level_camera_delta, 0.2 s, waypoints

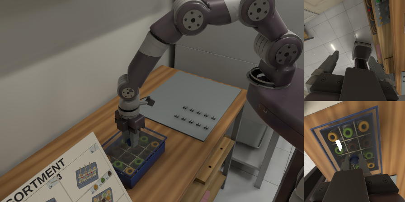R -74 631 674, -1 100 0, -77 -1 64, 27. L 202 460 177, 0 100 0, -40 0 91, 94. Base. Camera 727, 0 56 83, 100 0 0

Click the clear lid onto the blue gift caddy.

R500514501500500500491 L500500500 B500500500
